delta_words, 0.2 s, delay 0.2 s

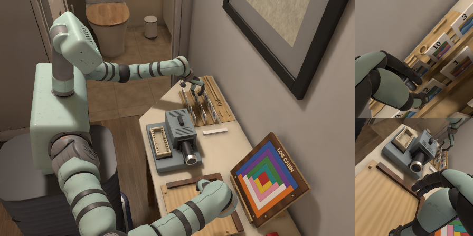R 115 842 479, 0 100 0, -9 0 100, 68, tips 13 -1 104, 18 80 105, 4 79 105. L 141 950 1127, 0 100 1, -97 0 -25, 15, tips 12 -26 105, 17 -53 106, 3 -53 105. Base. Camera 1013, 3 71 71, 100 -5 0

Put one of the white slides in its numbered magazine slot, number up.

R open 1t500499501i500500500m500500500 L down 6 near 1 tipaway 0 close 15t500491500i500509500m500509500 B500500500
